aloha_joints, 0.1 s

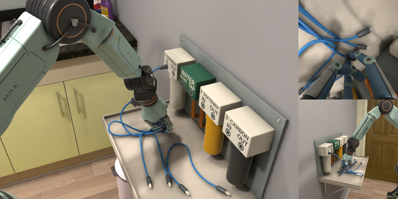R joints -30 40 99 -35 19 53, 514 278 866, 34 5 -94, 93 13 34, 20, tips 0 28 102, 12 5 148, -12 5 148. Torso joints 285. Camera 270 -487 1564, 20 79 -58, 97 -26 -2
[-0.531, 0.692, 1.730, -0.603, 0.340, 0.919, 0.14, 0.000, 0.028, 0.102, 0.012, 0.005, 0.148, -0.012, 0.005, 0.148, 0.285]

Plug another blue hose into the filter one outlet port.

[-0.552, 0.609, 1.769, -0.552, 0.386, 0.881, 0.04, 0.000, 0.028, 0.102, -0.003, 0.003, 0.141, 0.004, 0.002, 0.140, 0.285]
